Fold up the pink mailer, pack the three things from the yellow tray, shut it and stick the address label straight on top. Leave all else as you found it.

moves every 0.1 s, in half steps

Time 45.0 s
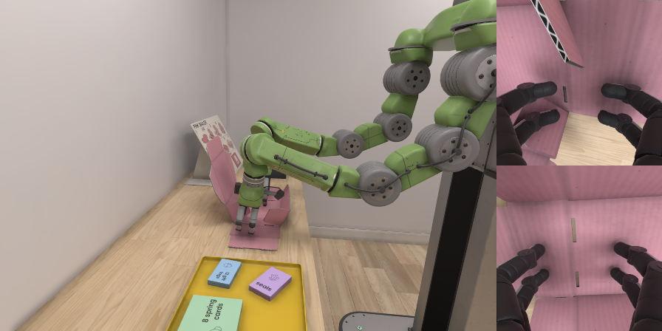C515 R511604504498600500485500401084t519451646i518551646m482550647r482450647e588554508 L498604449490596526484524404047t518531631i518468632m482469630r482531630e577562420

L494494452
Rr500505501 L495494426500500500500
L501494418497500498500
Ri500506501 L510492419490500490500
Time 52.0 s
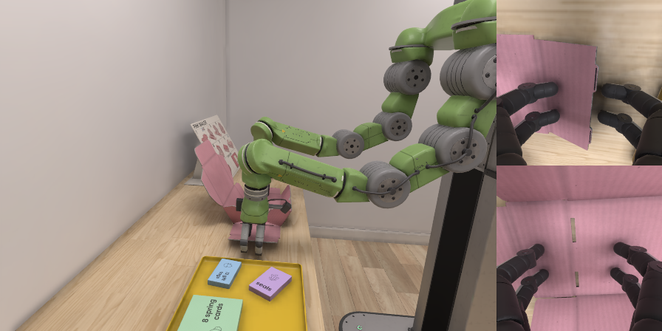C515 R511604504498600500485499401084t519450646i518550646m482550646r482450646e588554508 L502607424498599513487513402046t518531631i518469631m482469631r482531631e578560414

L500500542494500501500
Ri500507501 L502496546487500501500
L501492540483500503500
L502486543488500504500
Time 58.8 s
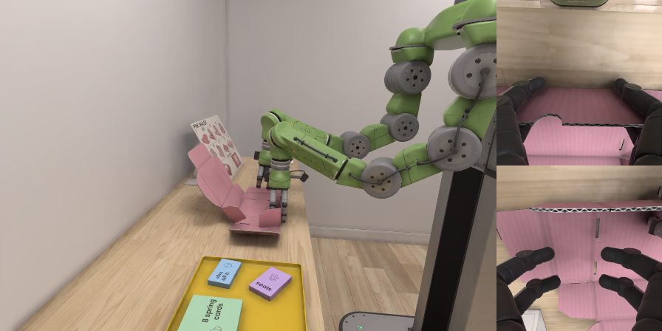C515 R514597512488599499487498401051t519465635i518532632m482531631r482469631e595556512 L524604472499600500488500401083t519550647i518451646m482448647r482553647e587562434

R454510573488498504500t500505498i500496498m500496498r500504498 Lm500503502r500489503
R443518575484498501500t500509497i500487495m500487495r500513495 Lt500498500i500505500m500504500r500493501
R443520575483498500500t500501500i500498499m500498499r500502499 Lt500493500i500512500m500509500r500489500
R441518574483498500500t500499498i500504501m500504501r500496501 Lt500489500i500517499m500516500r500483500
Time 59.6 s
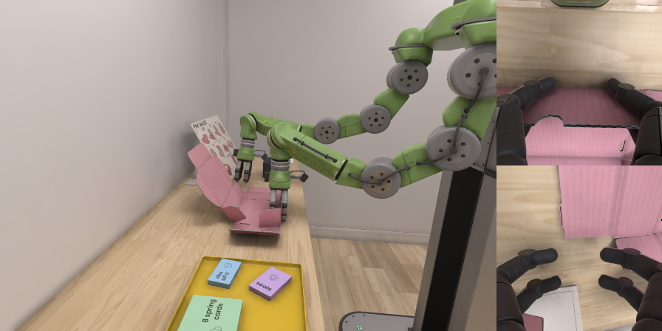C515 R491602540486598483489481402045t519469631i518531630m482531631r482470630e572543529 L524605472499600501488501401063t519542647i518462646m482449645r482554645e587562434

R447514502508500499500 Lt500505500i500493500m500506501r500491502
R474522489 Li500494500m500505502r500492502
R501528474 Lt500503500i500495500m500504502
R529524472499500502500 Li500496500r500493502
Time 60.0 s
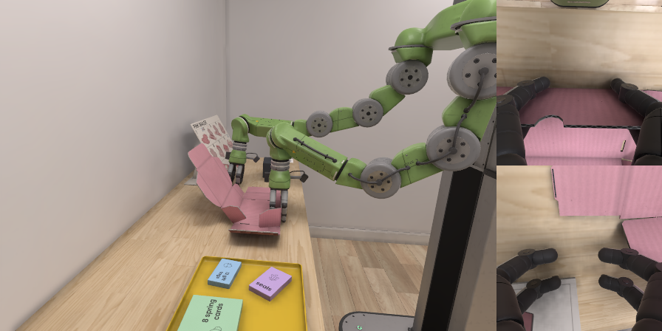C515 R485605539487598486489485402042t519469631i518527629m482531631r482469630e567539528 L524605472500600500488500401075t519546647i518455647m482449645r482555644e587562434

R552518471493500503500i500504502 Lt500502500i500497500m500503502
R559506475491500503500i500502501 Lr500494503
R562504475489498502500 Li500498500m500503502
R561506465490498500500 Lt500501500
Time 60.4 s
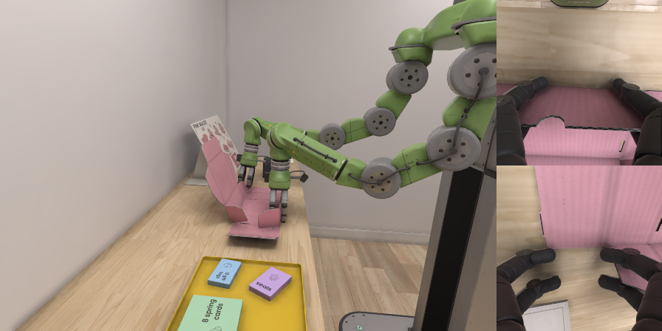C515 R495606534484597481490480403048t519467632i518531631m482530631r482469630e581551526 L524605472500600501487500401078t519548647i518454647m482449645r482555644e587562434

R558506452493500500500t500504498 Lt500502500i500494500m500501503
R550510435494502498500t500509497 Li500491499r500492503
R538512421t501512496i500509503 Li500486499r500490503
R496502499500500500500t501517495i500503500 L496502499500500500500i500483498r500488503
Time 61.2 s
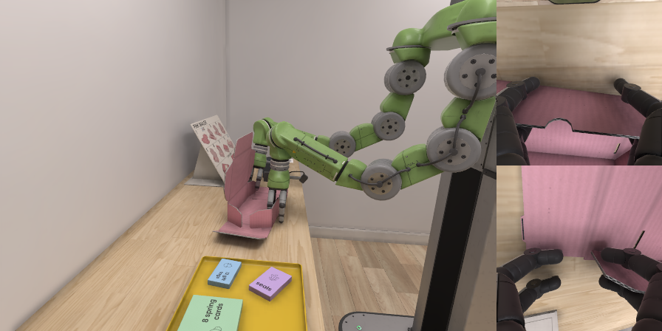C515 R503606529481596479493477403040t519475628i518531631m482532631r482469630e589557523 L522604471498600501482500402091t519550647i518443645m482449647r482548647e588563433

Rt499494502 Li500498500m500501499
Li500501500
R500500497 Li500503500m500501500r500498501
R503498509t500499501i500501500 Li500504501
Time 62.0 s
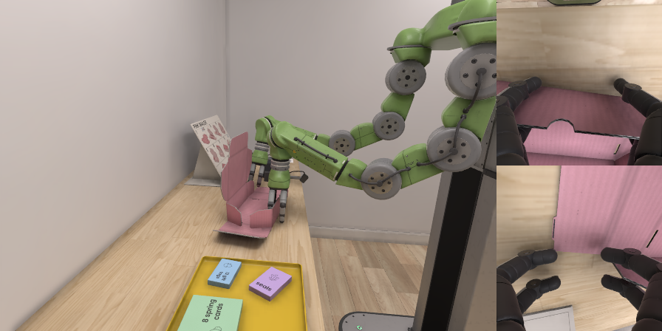C515 R505604538481596479493478403047t518469631i518532631m482534631r482469630e590556526 L523604471498600500482500402087t519550647i518447646m482450647r482549647e588563433

R489490536505514493500 Li500505500r500499500
R480488522507518493500m500498500 L505502496i500504500
R475488514507520493500m500498500 L505496496r500500501
R468492512507520493500 L502494494501504496500
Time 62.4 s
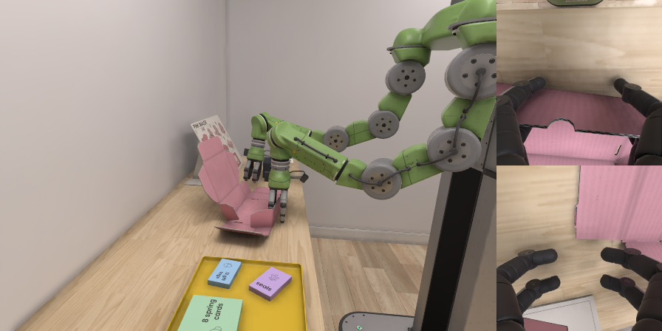C515 R502602544483597484482481403047t518469631i518532631m482533631r482469630e584552528 L523604471499600500482500402083t519550647i518451646m482450647r482549647e588563433

R459494513506516495500 L500492493499510494500i500501501r500501500
R456496514505510496500 L499490492497514493500i500499500
R458500512504504498500 L498492489497516493500i500498500r500501499
R471500507 L500500493498512496500
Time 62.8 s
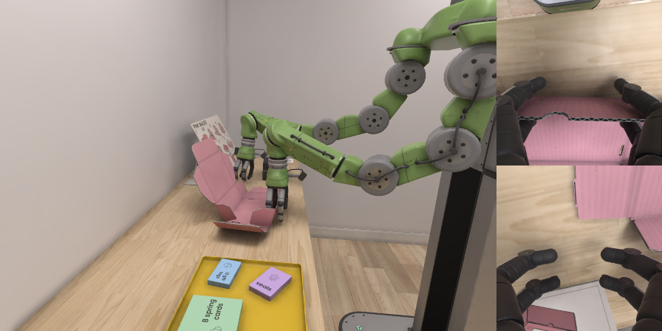C515 R492602548486599490471486405047t518469631i518532631m482532631r482469630e574545530 L523603469504600499473500404083t519550647i518451647m482450647r482549647e586560433

R490498500 L501512496498506499500
R501498498 L502522497
L504532498
L505536496
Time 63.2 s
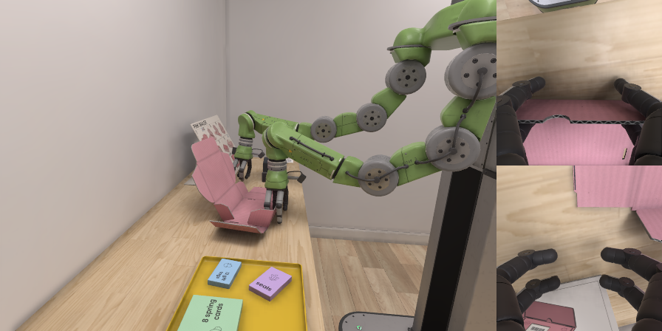C515 R491601548486599490472487405047t518469631i518532631m482532631r482469630e573544530 L522604469502600499470500405084t519550647i518450646m482450646r482551646e586561433

L503536495r500499501
Lm500499502
Lr500498502
hold
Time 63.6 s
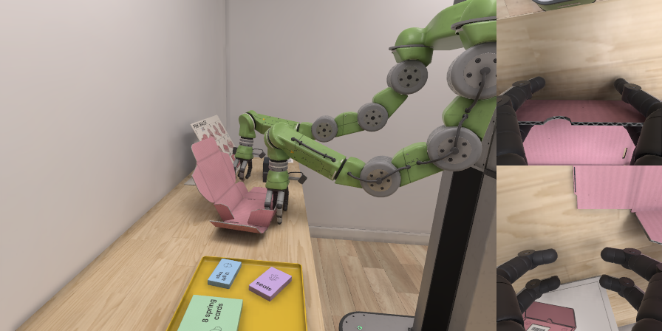C515 R491601548486598490472486405047t518469631i518532631m482532631r482469630e573543530 L523605469501600500470500405083t519550647i518450646m482451645r482551645e586561433

hold
R496502499 Lm500498503r500497503
R492504501 Lt499500500
hold
R494504501
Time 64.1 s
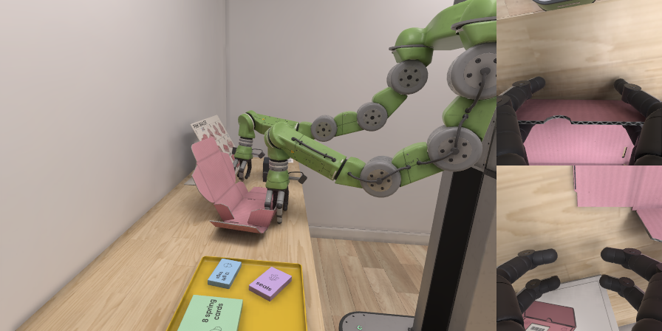C515 R490602548486598490472487405047t518469631i518532631m482532631r482469630e572543531 L523604469501600500470500405083t518550647i518450646m482451646r482551646e586561433

Lr500497502
Lt501500500
Lr500496502
R492506494 L503536495495500487500m500497502
R486508485 L501534496492500480500
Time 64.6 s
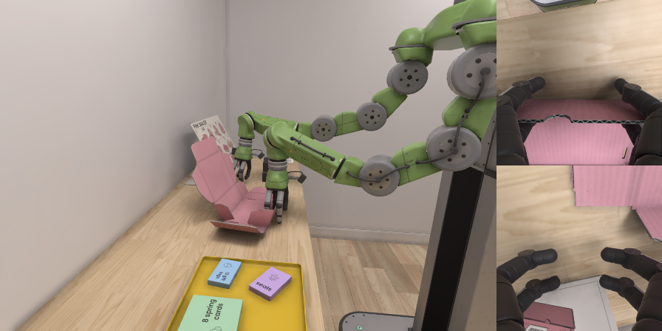C515 R490602547486599490472487405047t518469631i518532631m482532631r482469630e572543531 L522604469504600499470500405083t519550647i518450646m482451646r482551646e585561433

R482510477 L501534496492500477500
R479510474500498500500 L501534496492500477500
R482508473 L501534496492500477500m500496502r500496503
R489504478 L503534495492500477500
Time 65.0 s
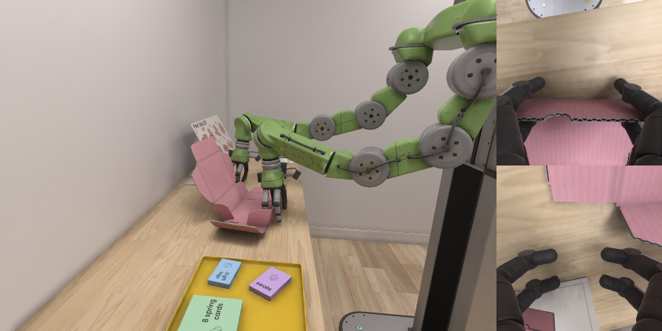C515 R487603541486598490472487405047t518469631i518532631m482532631r482469630e569542528 L522603469515599496470500405083t519550647i518450646m482451647r482550647e579555436

R505502482 L503534495492500477500t499500500r500496503
R523504484 L503534495493500475500r500496502
R539506483496498502500 L506534495492500480500
R548508480492498504500 L506536495495500487500
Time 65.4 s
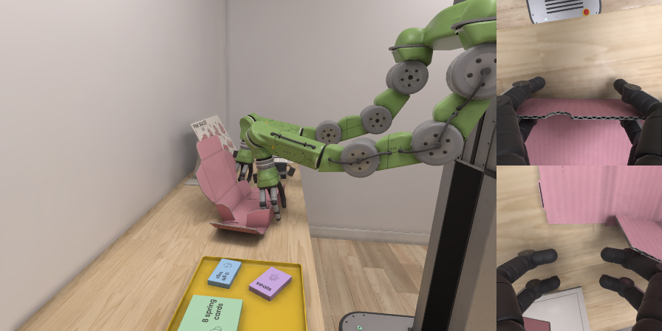C515 R493603538484598488473484405047t518469631i518532631m482532631r482469630e575547526 L521603470524597492470500405083t518550647i518450646m482451647r482551647e574550439

R553508476491498503500
R551506472491498503500 Lm500495501r500495501
R546504466491498503500 Lt501500500
R540502460e527518492 Le500502500
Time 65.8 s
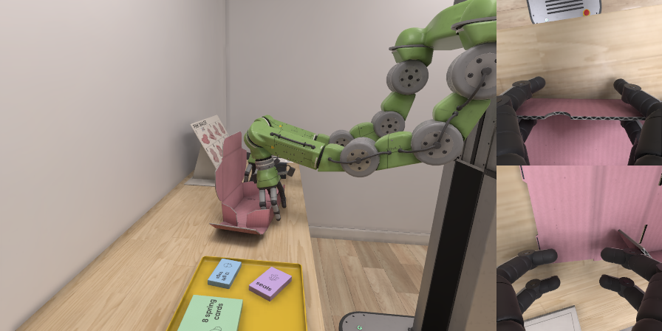C515 R505604531481597482475477406047t518469631i518532631m482532631r482469630e588556523 L521603470524597493470500405083t518550647i518450646m482450647r482550647e573549439

R529502452497500500500 L509536494
R516504445
R505506440500500500500
R492502441i500500499
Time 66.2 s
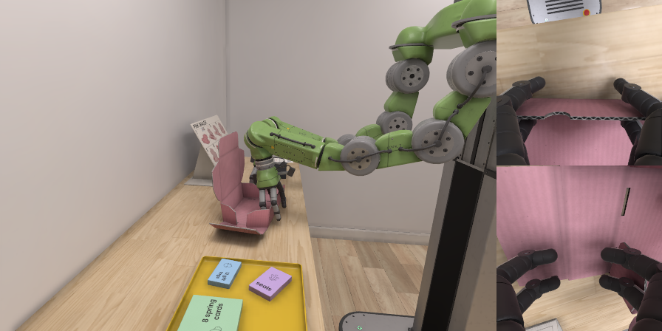C515 R508604519480596482474477406047t518469631i518532631m482531631r482469630e594560518 L521603469524597493470500404083t519550647i518450646m482450647r482550647e573548438

R488502448 Lt500500499m500495500
R483502459
R494502488i500500501
R512500525 Lt499501500
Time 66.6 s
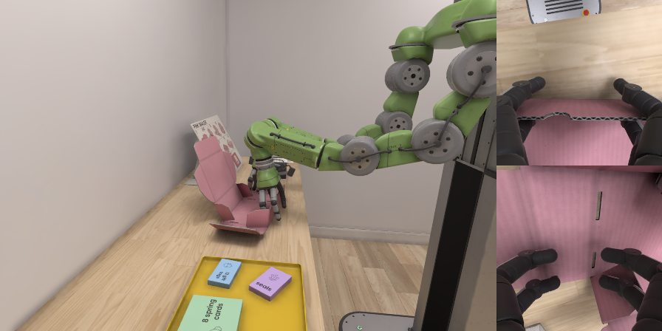C515 R507603513480596482475477406047t518469631i518532630m482531631r482469630e593560516 L521603469524597492470500405083t519549646i518450646m482450646r482550646e574548439

R529496549
R539490556
R553482549502500501500
R569474538506500499500
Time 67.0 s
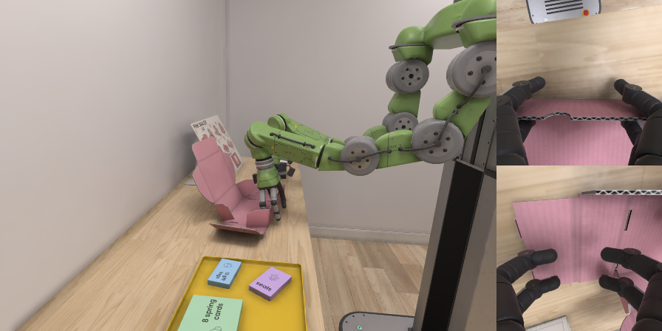C515 R516601523479596482475477406047t518469631i518532631m482531631r482469630e601562518 L521603469524597492470500405084t518550646i518450646m482450646r482550646e574548439

R577468519512502496500 Lt500500501
R579462499517502493500 Lm500496502
R569470485522502489500
R557484481529504486500 Lt501500500
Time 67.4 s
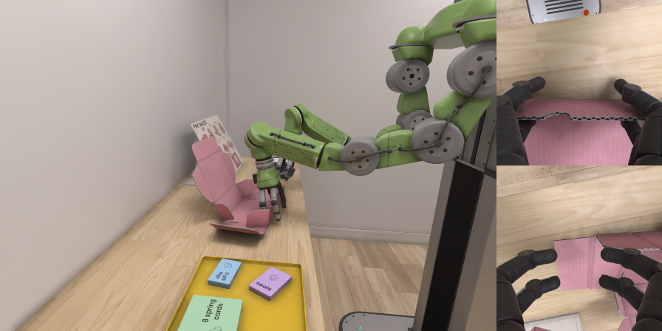C515 R535592524483599497472492404047t518469631i518531631m482531631r482469630e613561515 L521603469524597493470500405084t518551647i518450646m482450646r482550646e573548439

R547494482531504487500 Lt501499500
R541498483528504488500
R535498485522504489500
R528498488520504489500
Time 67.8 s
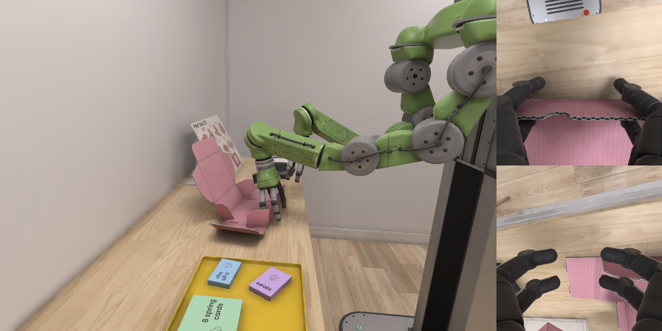C515 R545591521491598517469513406047t518469631i518531631m482531631r482469630e621559511 L521603469524597493470500405083t519550647i518450646m482450647r482550646e573548439

R516500494513502492500
R504502498505500496500 Lr500496502
hold
hold
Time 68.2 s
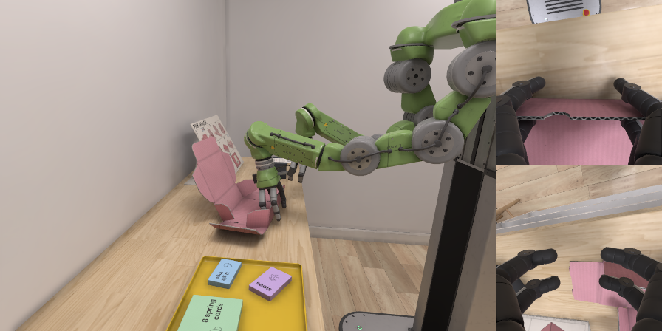C515 R547591521493598521469518407047t518469631i518531631m482531631r482469630e622558510 L521603469524597493470500405083t519550647i518450646m482450647r482550647e573548439

R496524499e504508501
R491544499497500500500e504518501 Lt499500499
R476544503491498503500 Lm500496501
R462532510484498506500
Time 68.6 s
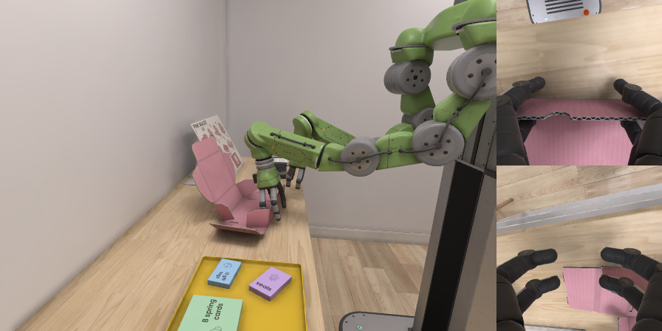C515 R544598521491598516470513406047t518469631i518531631m482531631r482469630e622561511 L521603469524597493470500405083t518550646i518450646m482450647r482550647e573549439

R456522511480498508500
R458516507477496508500
R459512506477496508500
R459512506477496508500 Lt500500501
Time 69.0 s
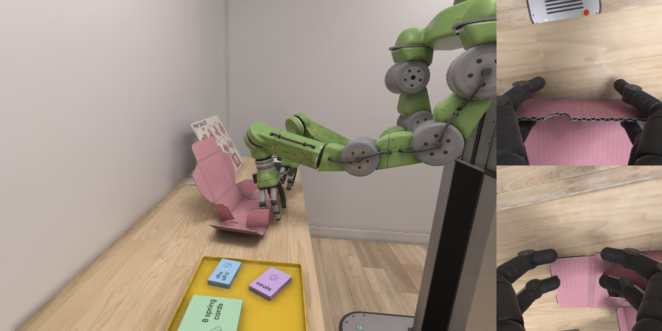C515 R535601522485599499472495404047t518469631i518531631m482531631r482469630e616564513 L521603469524597493470500405083t518550646i518450646m482450647r482550647e573549439

R458512500477496508500
R456512494479498510500
R452510481483498507500
R448508469487498505500 Lr500497501
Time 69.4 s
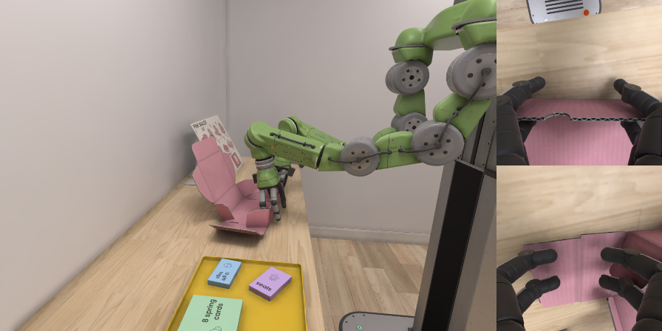C515 R525603519480597484475479405047t518469631i518531631m482531631r482469630e611565515 L521603469524597492470500405083t518550647i518450646m482450647r482550647e573549439

R452506457
R464504450
R474502453499500502500 Lt501500500
R485502465i500501499
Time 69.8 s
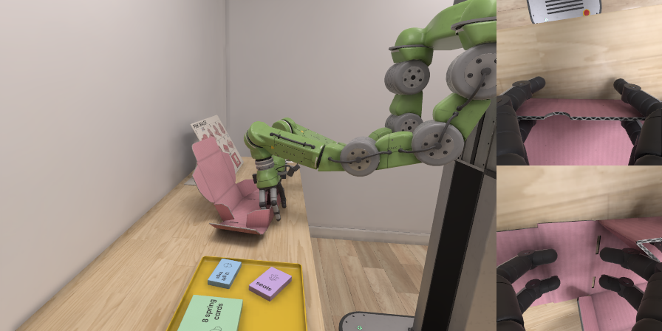C515 R519604509479596482476477406046t518469631i518531631m482531631r482469630e605565514 L521603469524597493470500404083t518550647i518450646m482450647r482550646e573549439

R497498500
R505490535
R505470549i500501500 Lt500500499m500496501
R496454544501500498500i500501500
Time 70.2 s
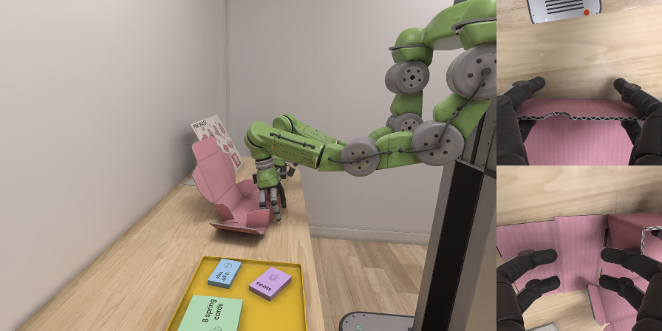C515 R520600514478596482476476406046t518469631i518531630m482531631r482469630e605564515 L521603469524597493470500404083t519550647i518450646m482450646r482550646e574549438

R481450516509502494500
R469454488518502488500 Lr500496502
R463468472522502486500
R467482467521504488500
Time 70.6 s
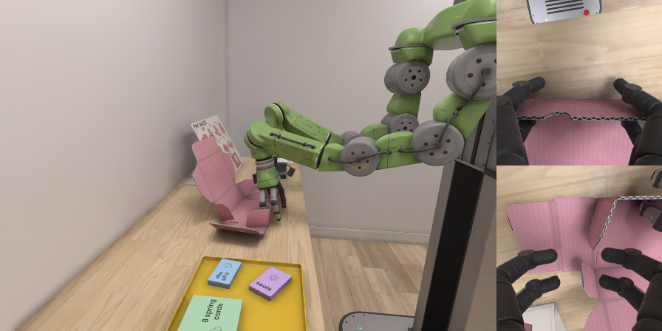C515 R514590513486599494473491404047t518469631i518532630m482531631r482469630e596556514 L521603469524597493470500405083t519550646i518450646m482450646r482550646e574549438

R472490471518504491500 Lt499501501
R477492477515502493500
R486496488508500496500
hold
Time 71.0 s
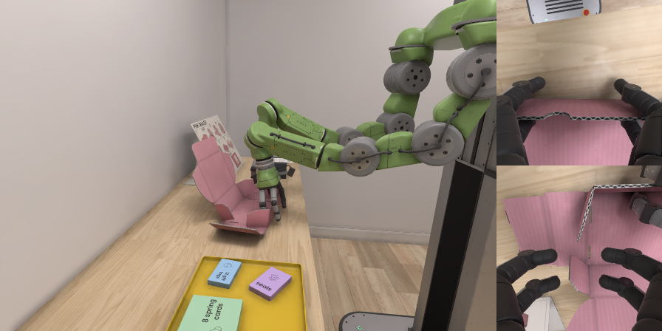C515 R511588509490599504471501404047t518469631i518532630m482531631r482469630e589551510 L521603469524597493470500405084t518550647i518450646m482450646r482550646e574549439

hold
hold
R498534503499500492500t500504499i500495500m500495500r500505500
R499562504496500485500
R498558503495502487500t500504499m500495500 Lt501499499
